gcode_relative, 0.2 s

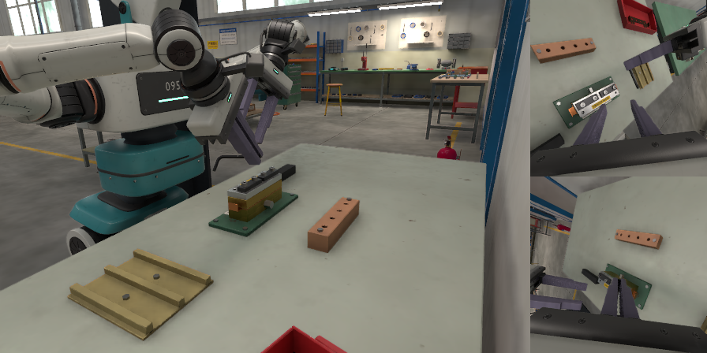R 461 -108 963, -1 64 -76, 17 -75 -64, 5. L 380 -9 982, 1 -61 -79, -26 -77 58, 56. Base. Camera 819 -623 1137, -52 79 -33, 84 54 -3

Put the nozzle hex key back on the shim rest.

T1 G91 G1 X-1.6 Y-20.2 Z-8.5 A-4.2 B-4.3 C5.9 S0.5
T2 G91 G1 X-4.0 Y19.8 Z-8.2 A3.9 B-3.6 C-5.9 S55.8
